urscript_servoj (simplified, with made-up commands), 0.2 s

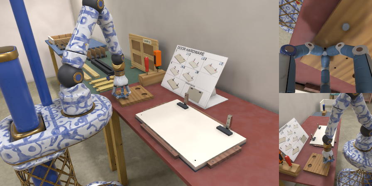R joints -23 29 6 132 -8 20 34, 356 157 28, 0 0 -100, 100 2 0, 8, tips 0 -14 132, 10 5 132, -10 5 132. Torso joints 585. Base. Camera -91 -928 610, 42 80 -43, 87 -49 -8
servoj([-0.3940, 0.5040, 0.1018, 2.3015, -0.1345, 0.3420, 0.5899])
rq_move(241)
set_thumb([0.000, -0.014, 0.132])
set_index([0.010, 0.005, 0.132])
set_middle([-0.010, 0.005, 0.132])
set_torso([0.585])
set_base([0.000, 0.000, 0.0000])

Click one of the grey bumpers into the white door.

servoj([-0.3345, 0.4724, 0.1112, 2.3310, -0.1360, 0.3454, 0.5422])
rq_move(247)
set_thumb([0.000, -0.012, 0.131])
set_index([0.008, 0.004, 0.130])
set_middle([-0.008, 0.004, 0.130])
set_base([0.000, 0.000, 0.0001])
